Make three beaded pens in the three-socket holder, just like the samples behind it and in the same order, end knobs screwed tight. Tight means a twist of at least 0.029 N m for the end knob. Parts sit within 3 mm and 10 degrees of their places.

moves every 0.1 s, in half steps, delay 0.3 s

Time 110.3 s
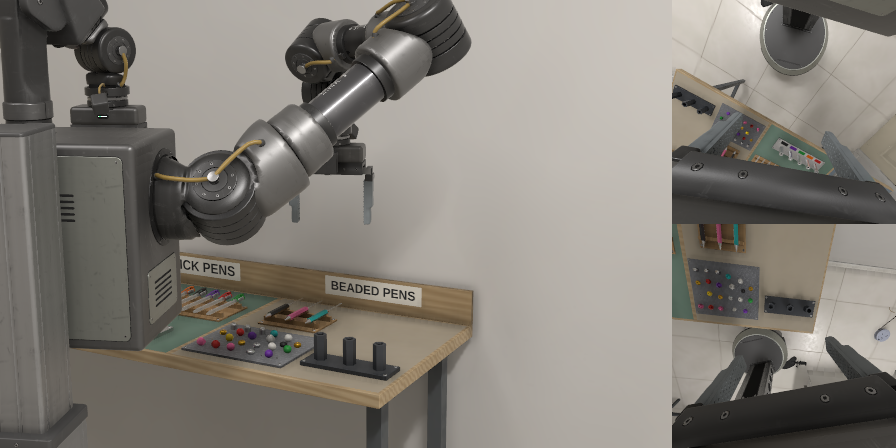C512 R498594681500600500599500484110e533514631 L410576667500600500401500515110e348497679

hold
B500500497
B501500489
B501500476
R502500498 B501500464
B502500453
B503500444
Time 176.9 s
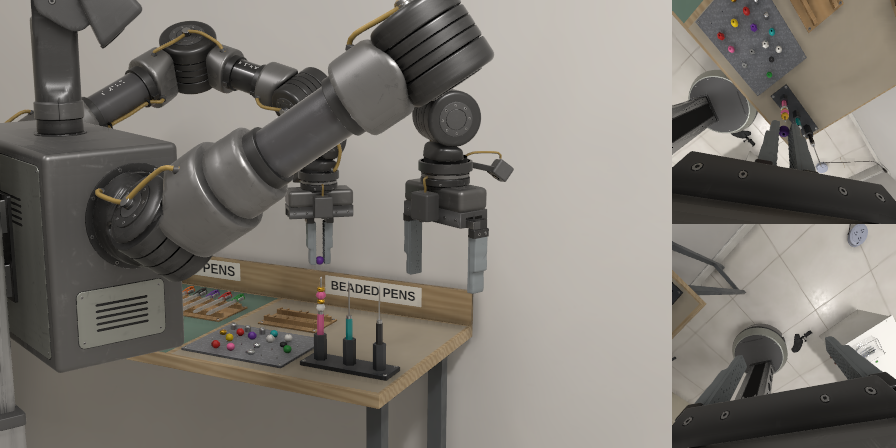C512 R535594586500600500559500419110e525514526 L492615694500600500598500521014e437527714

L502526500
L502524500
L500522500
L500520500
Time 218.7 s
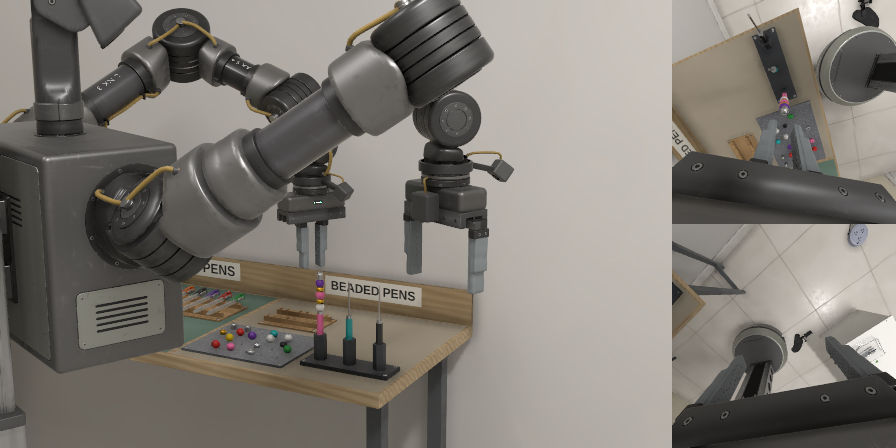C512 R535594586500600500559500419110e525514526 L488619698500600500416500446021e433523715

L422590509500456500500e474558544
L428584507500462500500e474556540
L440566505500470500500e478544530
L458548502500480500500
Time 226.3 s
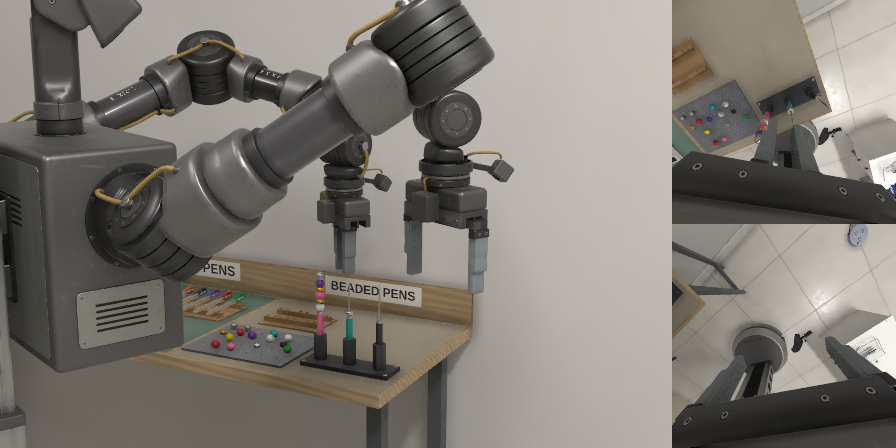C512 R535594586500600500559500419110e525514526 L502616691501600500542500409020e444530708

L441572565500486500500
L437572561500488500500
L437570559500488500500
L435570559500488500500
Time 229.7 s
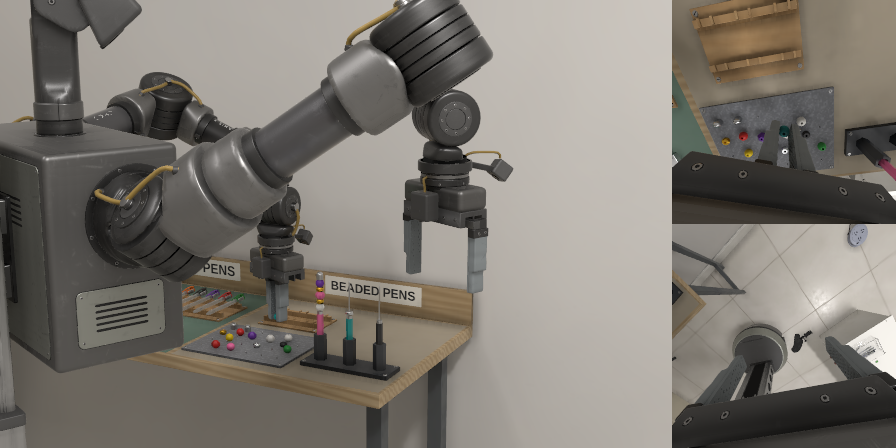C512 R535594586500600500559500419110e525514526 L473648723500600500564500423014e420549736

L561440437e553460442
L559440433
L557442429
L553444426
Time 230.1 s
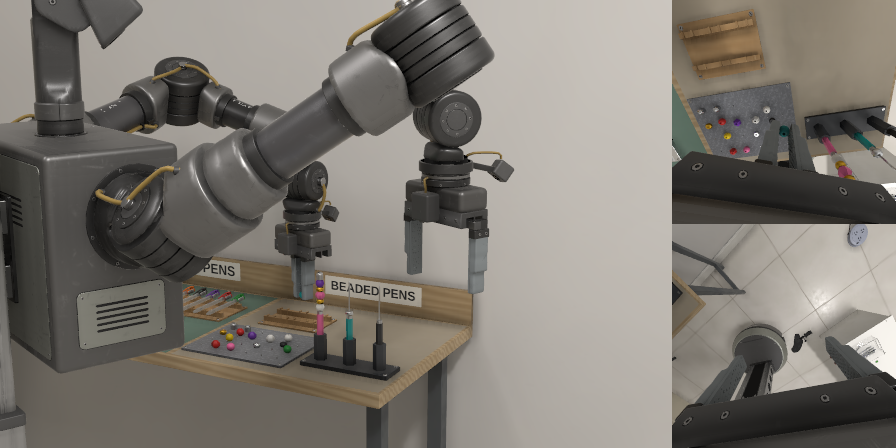C512 R535594586500600500559500419110e525514526 L486635713500600500564500423014e431542727

L549448426
L543452430
L534464444
L524474460e520478456
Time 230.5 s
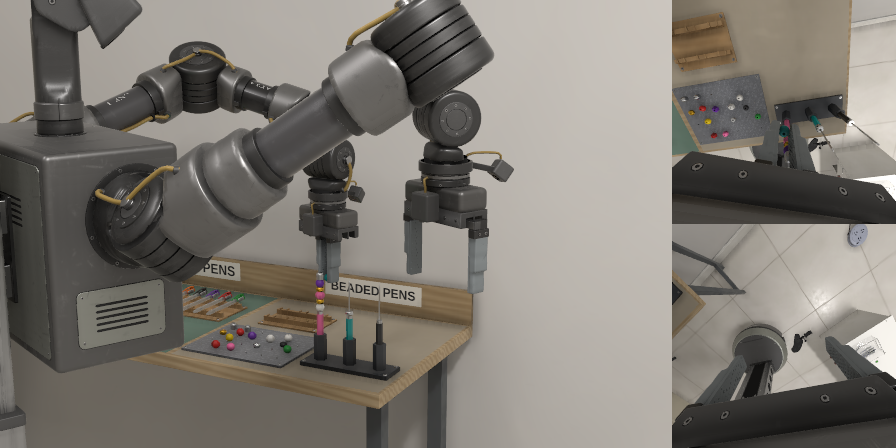C512 R535594586500600500559500419110e525514526 L497623699500600500564500423014e440535715

L512486478
hold
hold
hold
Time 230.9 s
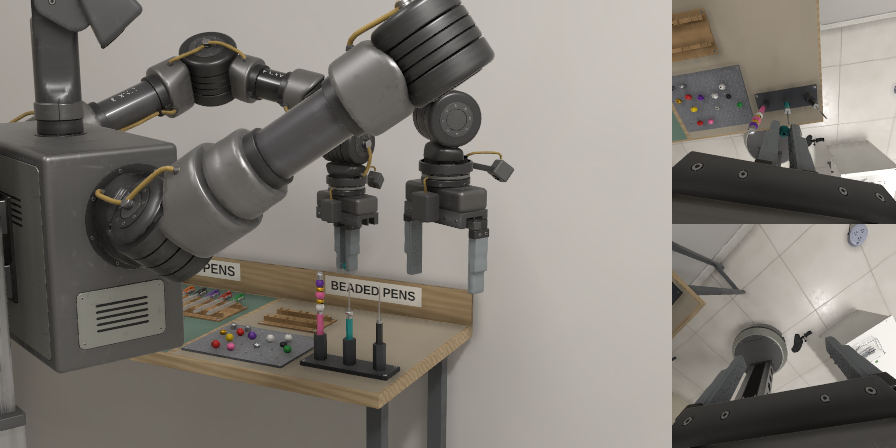C512 R535594586500600500559500419110e525514526 L505616688500600500564500423014e447531704

L500500502
L500502500
L500510500
L500522502
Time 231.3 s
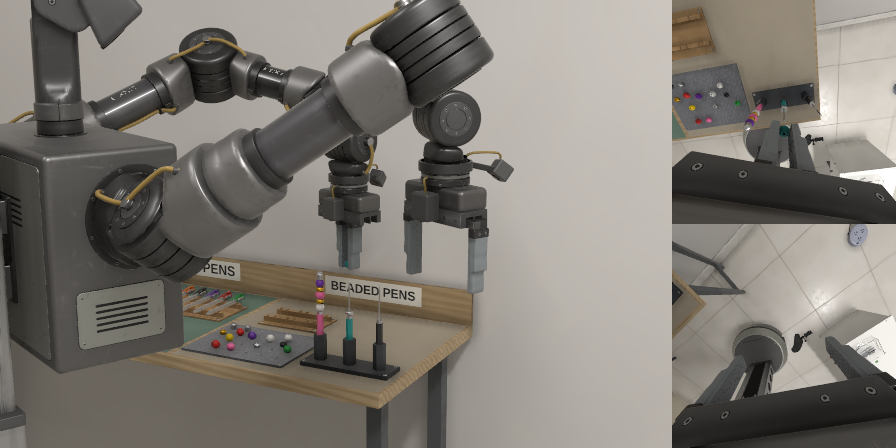C512 R535594586500600500559500419110e525514526 L505615687500600500564500423014e447530703

L500528502
L500526502
L500526500
L500528500
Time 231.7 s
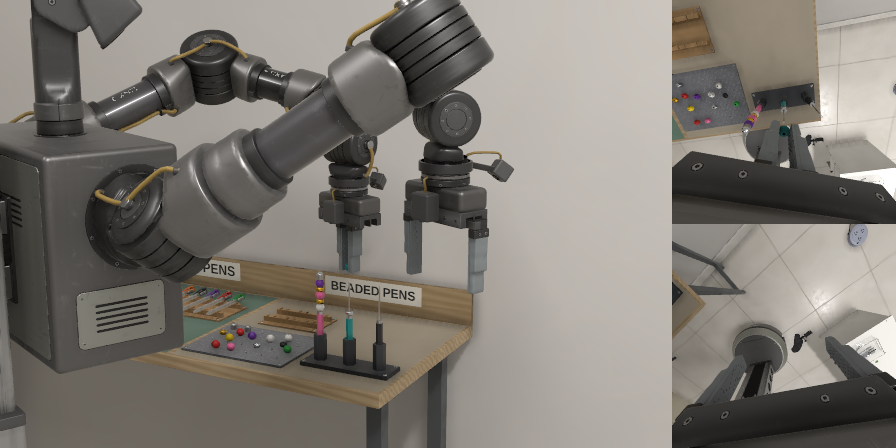C512 R535594586500600500559500419110e525514526 L505617687500600500564500423014e447531703

L498540500
L498550500
L500556500
L500548500
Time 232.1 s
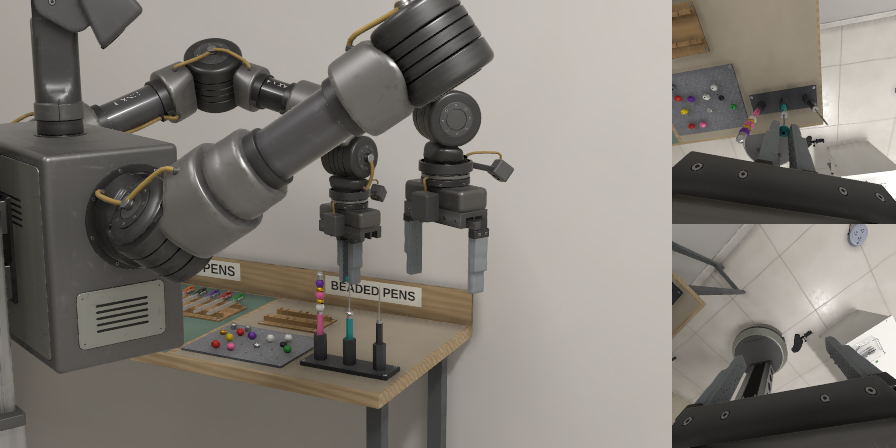C512 R535594586500600500559500419110e525514526 L505622687500600500564500423014e448535704

L500528500
hold
L500500500
hold
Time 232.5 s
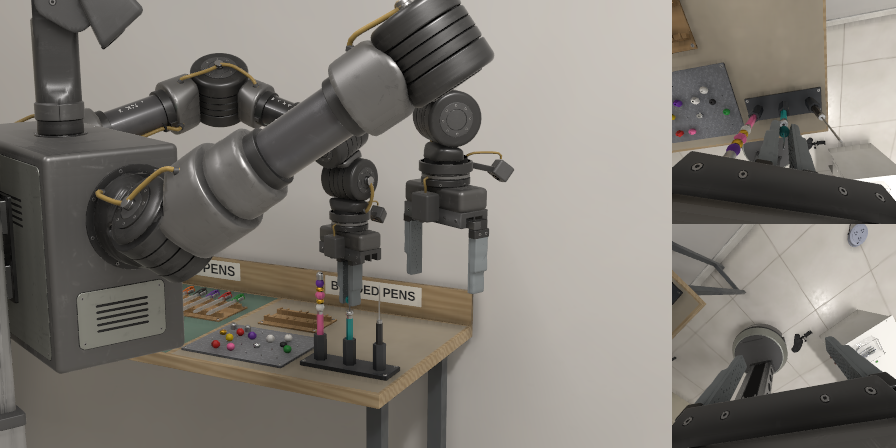C512 R535594586500600500559500419110e525514526 L505633687500600500564500423014e450542706

hold
L500500500500500500507
hold
hold
hold
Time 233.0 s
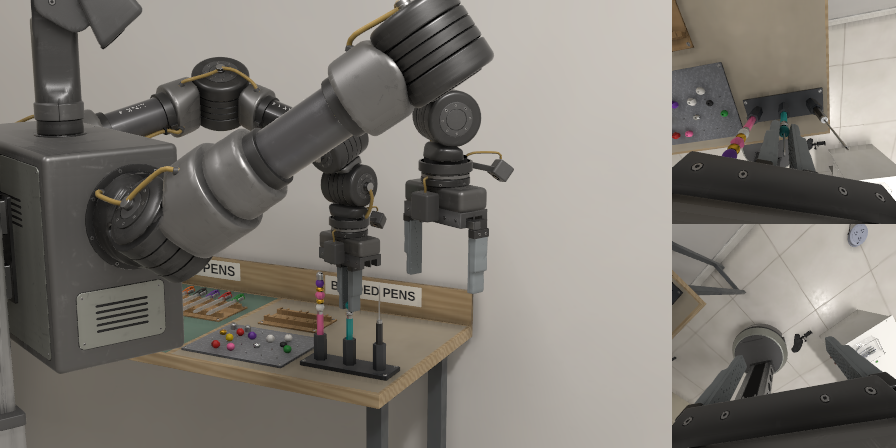C512 R535594586500600500559500419110e525514526 L505634687500600500564500423014e450542706

L500488500
L500466500
L498436502
L496410502500502500500
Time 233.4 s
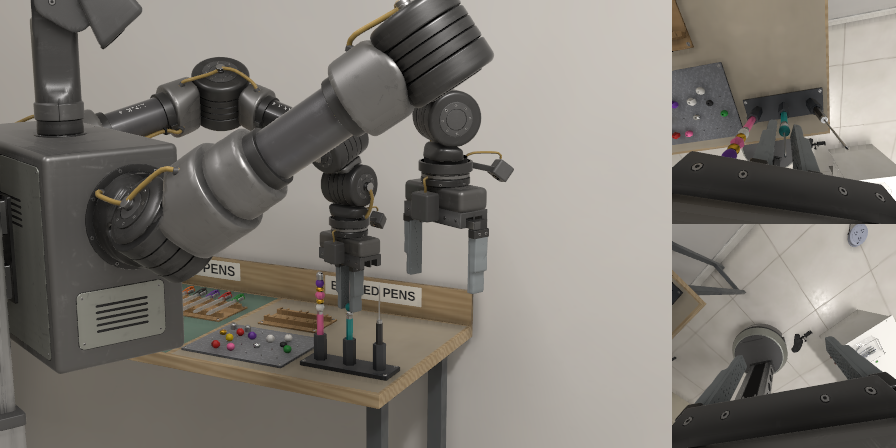C512 R535594586500600500559500419110e525514526 L505634687500600500564500423021e450542706

L492408512500508500500
L486428530500518500500
L478470550500526500500e470466520
L471518566500532500500
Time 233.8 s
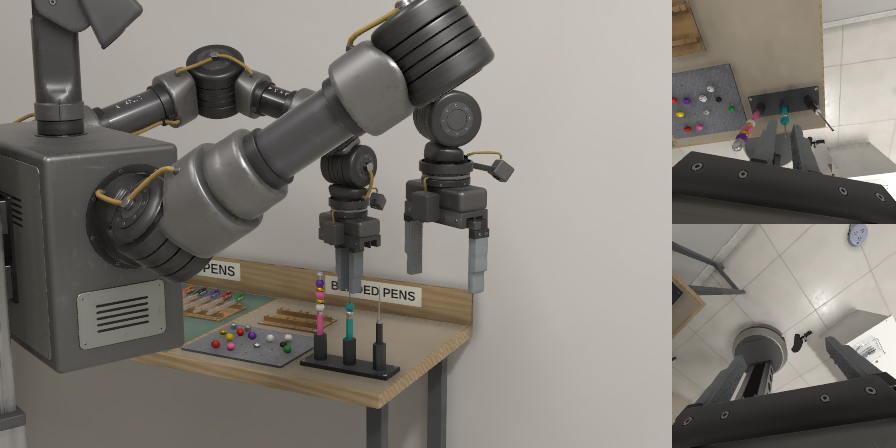C512 R535594586500600500559500419110e525514526 L505623687500600500563500423021e448535705

L461554570500534500500
L451574568500534500500
L443578559500532500500
L434578553500530500500
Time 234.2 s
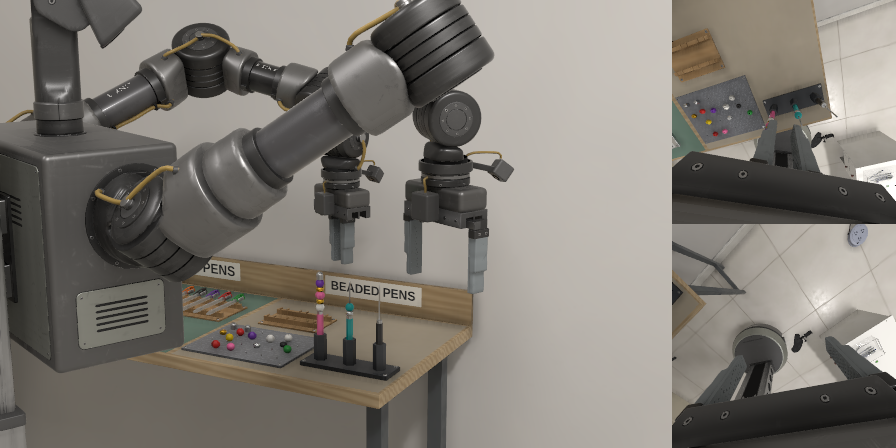C512 R535594586500600500559500419110e525514526 L500617697500600500548500412021e441530712

L428576547500530500500
L426576543500528500500
L424576539500526500500e450548556
L424572535500524500500e448552554
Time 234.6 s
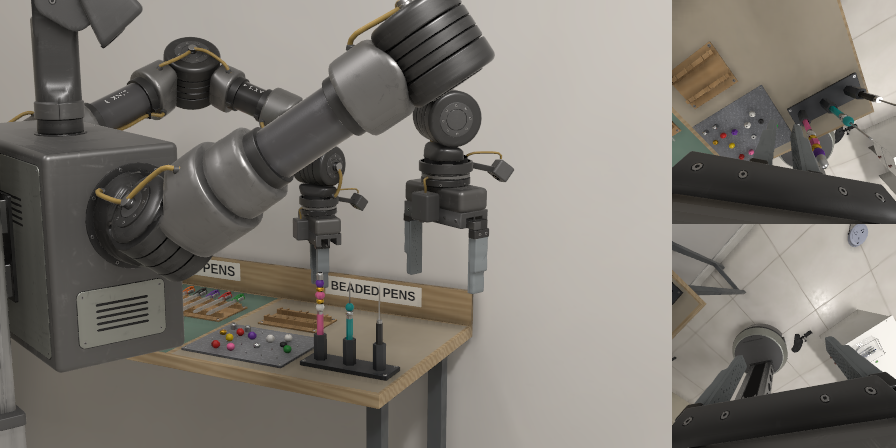C512 R535594586500600500559500419110e525514526 L490630708500600500530500405021e435535721

L434562529500520500500
L450546522500516500500
L468530512500510500500
hold
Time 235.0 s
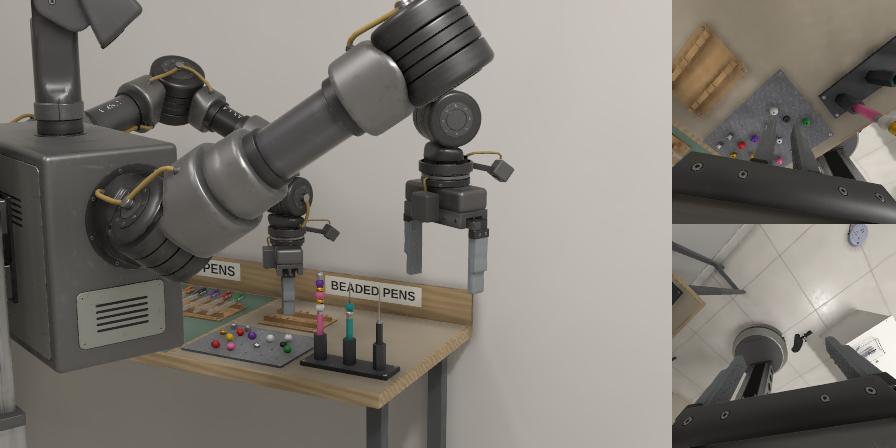C512 R535594586500600500559500419110e525514526 L475645715500600500512500401021e425544732

hold
hold
hold
L500514502500496500500
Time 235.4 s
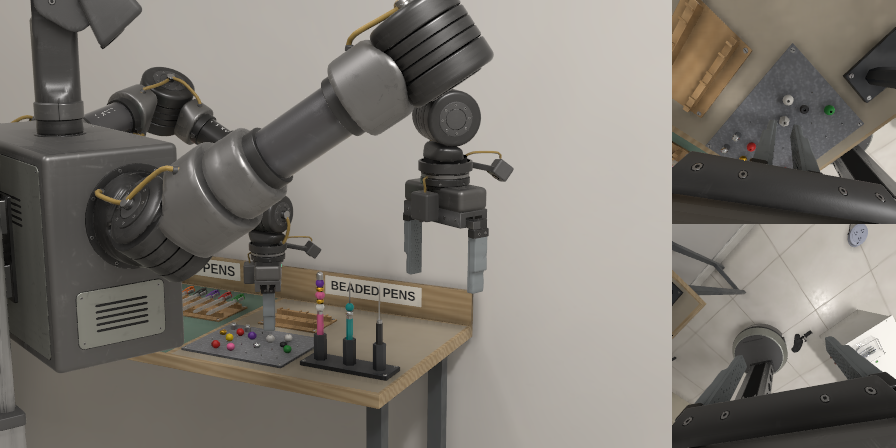C512 R535594586500600500559500419110e525514526 L468652718500600500504500400021e420548736

L502528502500494500500
L500536500500494500500
L500530500e502528504
L500518500e500522504
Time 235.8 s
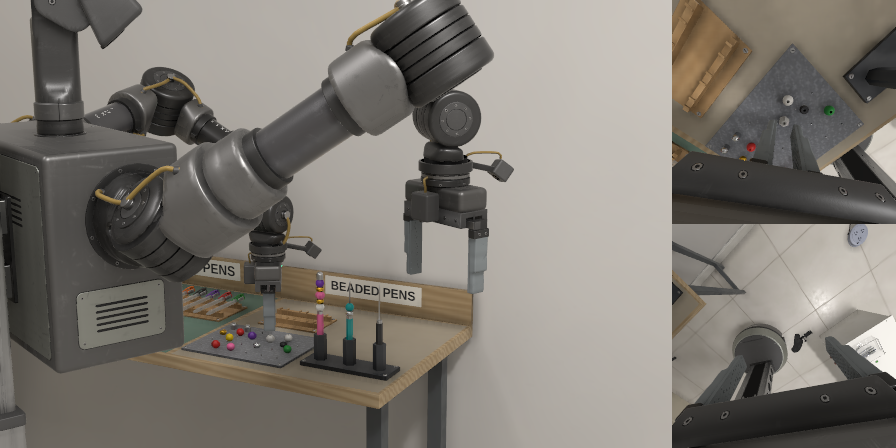C512 R535594586500600500559500419110e525514526 L468654719500600500505500400021e421550736

hold
hold
L498500500500500500491
hold
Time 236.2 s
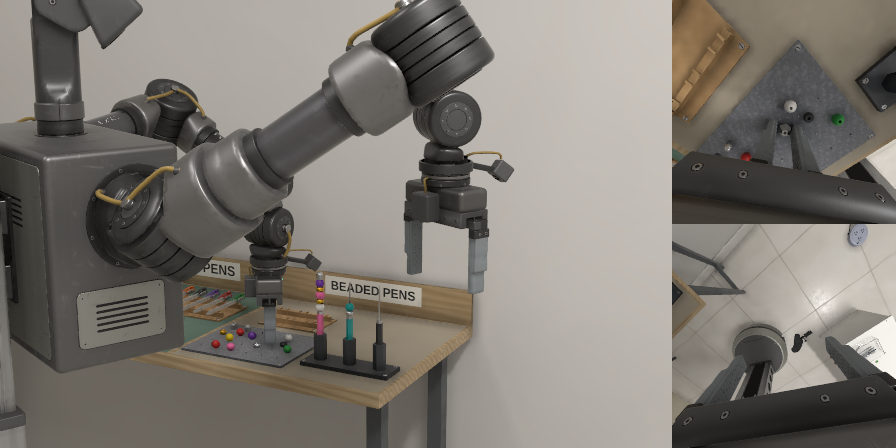C512 R535594586500600500559500419110e525514526 L468659719500600500507500400021e421554737

hold
L500500500
hold
L500500500500500500497
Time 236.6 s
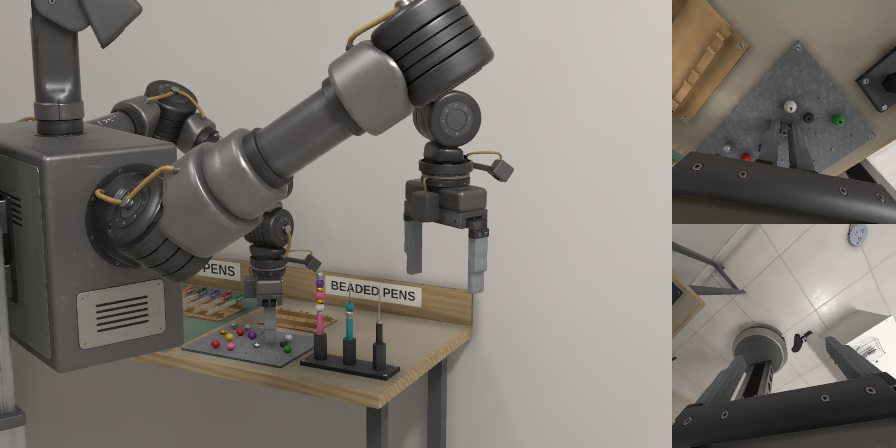C512 R535594586500600500559500419110e525514526 L468659719500600500507500400014e421554737

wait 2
L500480500
L502458498
L518434494
L536424488502502500500
L556420480
